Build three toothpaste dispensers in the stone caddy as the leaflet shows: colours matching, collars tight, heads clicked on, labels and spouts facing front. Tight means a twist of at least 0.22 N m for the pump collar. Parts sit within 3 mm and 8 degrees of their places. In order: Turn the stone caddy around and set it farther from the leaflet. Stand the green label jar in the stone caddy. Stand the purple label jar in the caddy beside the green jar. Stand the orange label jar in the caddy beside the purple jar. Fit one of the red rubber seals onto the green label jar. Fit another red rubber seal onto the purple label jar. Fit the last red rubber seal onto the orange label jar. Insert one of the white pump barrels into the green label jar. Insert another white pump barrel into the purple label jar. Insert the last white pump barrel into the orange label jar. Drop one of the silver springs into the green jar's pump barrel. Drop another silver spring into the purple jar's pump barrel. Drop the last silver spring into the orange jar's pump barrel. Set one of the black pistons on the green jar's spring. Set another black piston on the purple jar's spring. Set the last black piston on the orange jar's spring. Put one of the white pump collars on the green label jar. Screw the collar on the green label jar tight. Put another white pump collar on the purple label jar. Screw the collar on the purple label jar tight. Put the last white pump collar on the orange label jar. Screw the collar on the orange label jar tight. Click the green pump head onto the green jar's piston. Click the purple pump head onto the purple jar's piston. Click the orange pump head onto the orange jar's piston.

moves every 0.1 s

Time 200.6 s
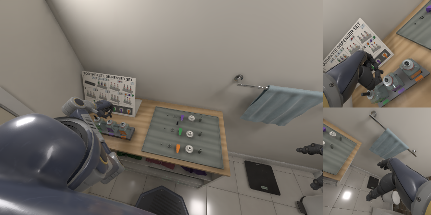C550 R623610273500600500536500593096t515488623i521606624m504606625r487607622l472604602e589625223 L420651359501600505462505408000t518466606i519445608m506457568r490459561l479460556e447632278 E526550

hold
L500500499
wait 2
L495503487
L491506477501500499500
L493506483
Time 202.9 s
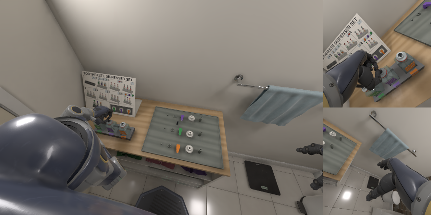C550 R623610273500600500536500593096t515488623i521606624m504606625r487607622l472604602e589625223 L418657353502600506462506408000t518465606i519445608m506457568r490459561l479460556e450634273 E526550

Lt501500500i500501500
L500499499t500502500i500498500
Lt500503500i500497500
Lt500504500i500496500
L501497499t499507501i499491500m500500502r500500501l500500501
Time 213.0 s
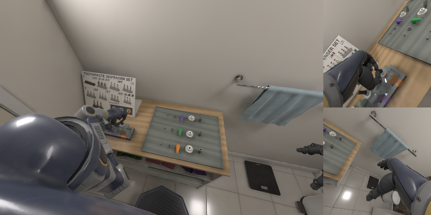C550 R623610273500600500536500593096t515488623i521606624m504606625r487607622l472604602e589625223 L439657348504600505439506421001t518466607i519444609m507457569r490459561l478460555e455635267 E526550

Lt500504500i500497499
L500497500500499500500t500505500i500496500
L502486500500500500500t500505501i499491500m500500502r500500502l500500502
L506475500t500502500m500500504l501501502
L513472502m500500504r500500502l501501503
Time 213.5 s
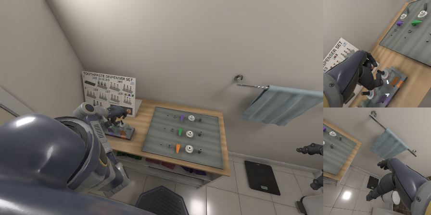C550 R623610273500600500536500593096t515488623i521606624m504606625r487607622l472604602e589625223 L440651348503600505439506421012t517473607i518435608m507457571r490459562l478461557e454635268 E526550

L517476503m500500503r500500502l500500502
L512486502r500500502l500500502
L504495500
Lr500501501
Lr500501501
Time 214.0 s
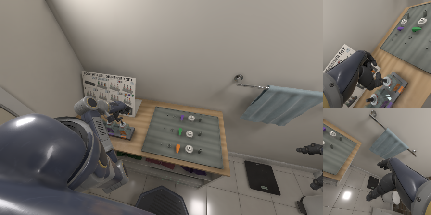C550 R623610273500600500536500593096t515488623i521606624m504606625r487607622l472604602e589625223 L445644349503600505439506421012t518473607i518434608m507457574r490459565l478461559e453634271 E526550

Lm500500501
Lt500502504i499496506m499500505
Lt500512513i500484515m499498521
Lt499527517i501470516m498477542
Lt498533511i503468508m500445543
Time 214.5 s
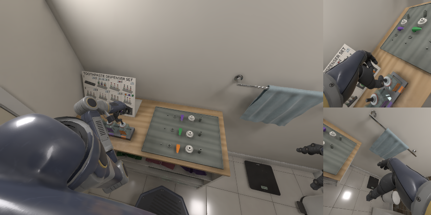C550 R623610273500600500536500593096t515488623i521606624m504606625r487607622l472604602e589625223 L445644349503600505439506421037t518486620i517415624m505453599r490460566l478461559e453634271 E526550

Lt498526503i505482501m501447526
Li506492499m502463507
Lt499505499m501484500
hold
hold
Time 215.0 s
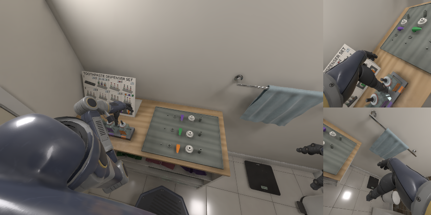C550 R623610273500600500536500593096t515488623i521606624m504606625r487607622l472604602e589625223 L445644349503600505439506421096t515512623i524395624m506395626r490460566l478461559e453634271 E526550

L516496503t500496501i500507501m500504500
L534495507499499501500t500488501i500515501m500511500
L548501511t500485501i500514501m500511500
L558507513500498500500t500487500i500511500m500511500
L563512513500497500500t500495500i500504500m500505500
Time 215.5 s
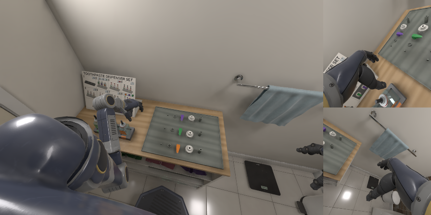C550 R623610273500600500536500593096t515488623i521606624m504606625r487607622l472604602e589625223 L465645354502600503441504420073t515497624i524411626m506407626r490460566l478461559e455635269 E526550

L563514514500497500500t500496500i500503500m500505500
L562515514500497500500i500499500m500500499
L562516514500497501500t500494500i500501500m500501500r500500499l500499499e499498516
L562518514499497501500t500499500m500503500r500500501l501500500
L561518514499496500500t500497500m500503500r499500500
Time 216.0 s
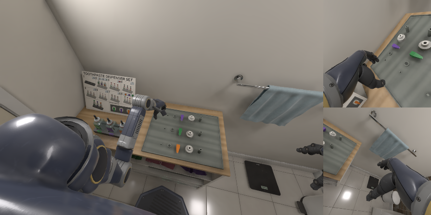C550 R623610273500600500536500593096t515488623i521606624m504606625r487607622l472604602e589625223 L500654362500600501445501416064t515491624i524413626m506411625r490460565l479461559e456634276 E526550

L561519514500496500500t500501500m500503500r500500501l500500501
L561519514500497500500m500501500
L561520514500497500500t500502500
L560521514500497500500
L559522514
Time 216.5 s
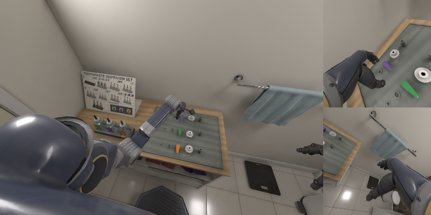C550 R622610272500600500536500593096t515488623i521606624m504606625r487607622l472604602e589625223 L534665370499600499450499413064t515492624i524414626m506414625r490460566l478461560e466627293 E526550

L556522514500498499500
L545521511
L532518507501499499500
L516510503
L503502501
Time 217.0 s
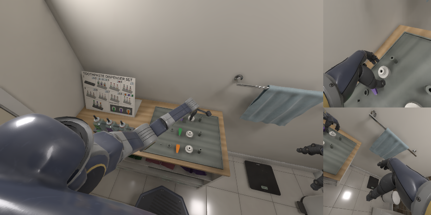C550 R622610272500600500536500593096t515488623i521606624m504606625r487607622l472604602e588625222 L556675374499600499452499412064t515493624i524414626m506414625r490460566l478461560e481617303 E526550

hold
L497500500
hold
hold
L499500500
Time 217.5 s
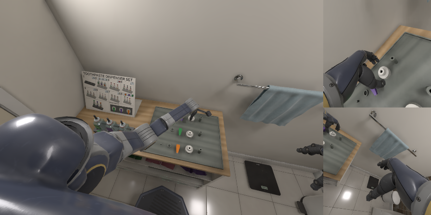C550 R622610272500600500536500593096t515488623i521606624m504606625r487607622l472604602e589625222 L556675375500600500452500412064t515493624i524414626m506414625r490460566l478461560e481618303 E526550

L498500500
L498500500
hold
hold
hold
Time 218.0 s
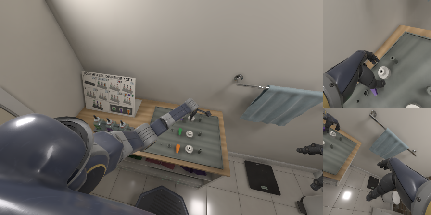C550 R622610272500600500536500593096t515488623i521606624m504606625r487607622l472604602e589625222 L556676375500600500452500412064t515493624i524414626m506414625r490460566l478461560e481618303 E526550

L499508501500499500500
L499517502
L499518501501499500500
L499515500
L499512499
